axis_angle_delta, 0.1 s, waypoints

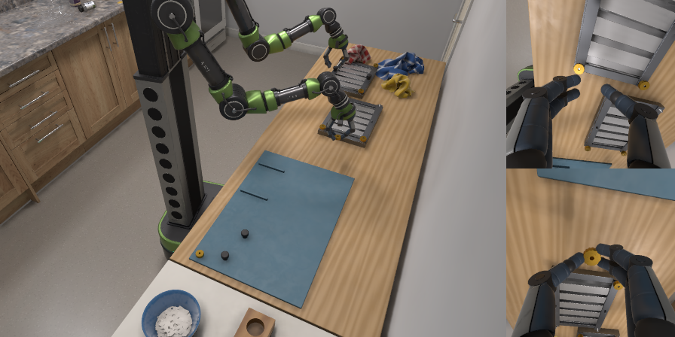R 619 -27 964, 0 0 -100, -100 -5 0, 16, tips 0 -17 145, 12 16 146, -12 16 147. L 541 476 997, 0 -1 -100, 100 -4 0, 30, tips 0 24 145, 12 -23 146, -12 -23 147. Base. Camera 608 -1237 1904, -19 69 -69, 96 27 0

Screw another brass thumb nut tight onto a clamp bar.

right position: 0.0 -0.3 0.0; rotation: 0.68 0.25 -0.69 0.5; gripper: 0.2; thumb: 0.0 1.1 -0.4; index: 0.0 -0.9 -0.3; middle: 0.0 -1.0 -0.3
left position: 0.0 -0.3 0.2; rotation: 0.36 -0.09 0.93 0.6; gripper: 2.9; thumb: 0.0 -0.1 0.0; index: 0.0 0.0 0.0; middle: 0.0 0.1 0.0
base: 0.8 3.4 3.3
